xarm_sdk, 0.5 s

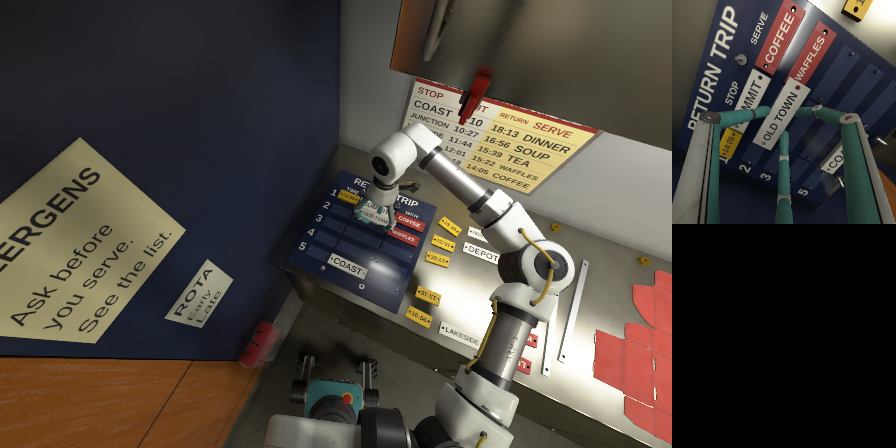R 621 -77 64, 0 -1 -100, -94 35 0, 40, tips 0 -30 199, 21 13 199, -21 13 199. Base. Camera 216 1 820, 45 5 -89, 10 -99 0
arm.set_servo_cartesian([620.7, -77.0, 63.9, 180.0, -0.4, -110.7])
arm.set_gripper_position(193)
arm.move_thumb(0.0, -29.7, 199.2)
arm.move_index(21.0, 12.7, 198.7)
arm.move_middle(-21.0, 12.6, 199.0)
base.move(0.0, 0.0, 0.0)

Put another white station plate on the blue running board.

arm.set_servo_cartesian([627.9, -59.3, 41.7, 180.2, 0.0, -110.7])
arm.set_gripper_position(119)
arm.move_thumb(0.0, -20.5, 197.3)
arm.move_index(18.8, 6.4, 197.7)
arm.move_middle(-19.5, 6.0, 198.0)
base.move(-0.1, 0.0, 0.0)
